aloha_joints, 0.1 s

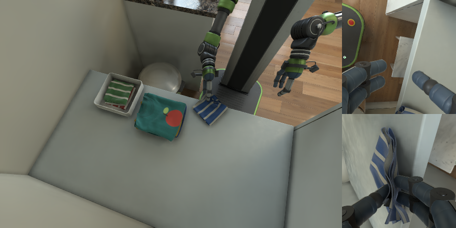R joints 3 -24 79 141 -45 31, 421 -136 26, 73 33 -60, -55 -25 -80, 0, tips 0 -15 145, 12 2 146, -12 2 147. L joints -49 -35 126 -53 -68 -107, 312 133 133, 27 7 -96, 93 23 28, 33, tips 0 26 145, 12 -24 146, -12 -25 147. Torso joints 767. Base. Camera 847 -91 831, -32 -20 -93, -43 90 -5
[-0.850, -0.607, 2.195, -0.918, -1.191, -1.873, 0.26, 0.000, 0.026, 0.145, 0.012, -0.024, 0.146, -0.012, -0.025, 0.147, 0.044, -0.423, 1.383, 2.461, -0.793, 0.540, 0.00, 0.000, -0.015, 0.145, 0.012, 0.002, 0.146, -0.012, 0.002, 0.147, 0.767, 0.000, 0.000, 0.000]

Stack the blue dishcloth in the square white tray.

[-0.850, -0.607, 2.195, -0.918, -1.190, -1.873, 0.26, 0.000, 0.025, 0.145, 0.012, -0.024, 0.146, -0.012, -0.024, 0.147, 0.023, -0.444, 1.513, 2.288, -0.646, 0.716, 0.00, 0.000, 0.015, 0.128, 0.012, -0.019, 0.134, -0.012, -0.022, 0.133, 0.767, 0.000, 0.000, 0.000]
